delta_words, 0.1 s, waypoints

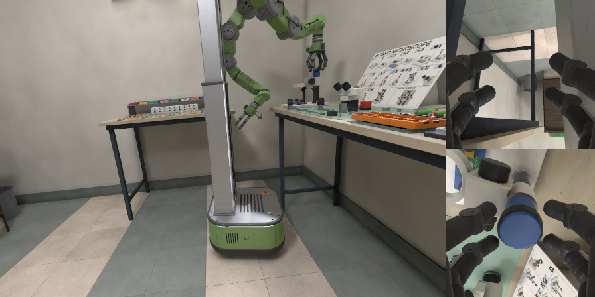R 592 -101 1369, 0 100 -1, 93 0 36, 41, tips 18 -29 147, 18 29 147, -18 30 147, -18 -30 147. L 94 213 1411, -66 74 15, -21 0 -98, 50, tips 18 33 147, 18 -33 147, -18 -33 147, -18 33 147. Base. Camera 943, -2 26 97, 100 8 0

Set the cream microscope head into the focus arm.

R up 6 near 1 tipaway 0 close 1t500500500i500500501m500498500r500502500 L near 1 tipaway 0 open 1t500500500i500500500m500500500r500500500 B500500499
